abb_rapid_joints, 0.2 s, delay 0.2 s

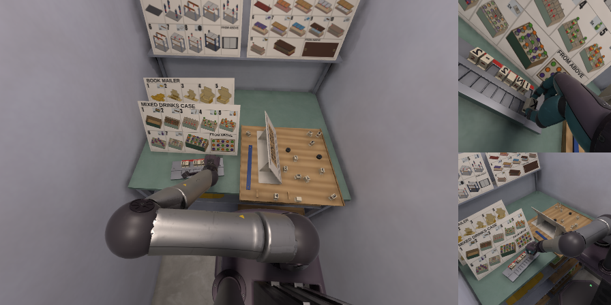R joints -92 70 -46 119 2 -17 69, 412 276 58, 14 -2 -99, 98 11 14, 9, tips 16 30 124, 16 63 125, 6 45 63, -10 43 56, -22 42 51. Torso joints 820. Base. Head 3 57. Camera 11 160 842, 54 2 -84, 5 -100 0
MoveAbsJ [-91.7,69.5,-45.8,119.2,2.0,-16.9,69.0], vmax, fine, tool0;
g_MoveTo 9.3;
Set_thumb [16.1,29.8,124.0];
Set_index [16.2,63.2,124.9];
Set_middle [6.5,45.1,62.5];
Set_ring [-9.8,43.1,56.0];
Set_little [-21.8,41.9,50.6];
Set_torso [820.1];
Set_base [0.0,0.0,0.0];
Set_head [2.8,57.3];

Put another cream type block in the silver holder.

MoveAbsJ [-92.0,72.1,-45.3,118.6,3.5,-18.1,69.4], vmax, fine, tool0;
g_MoveTo 0.0;
Set_thumb [18.0,46.8,118.9];
Set_index [18.0,46.7,119.4];
Set_middle [6.5,45.2,62.6];
Set_ring [-10.1,42.6,55.9];
Set_little [-21.2,41.0,51.1];
Set_base [-0.1,0.2,0.0];
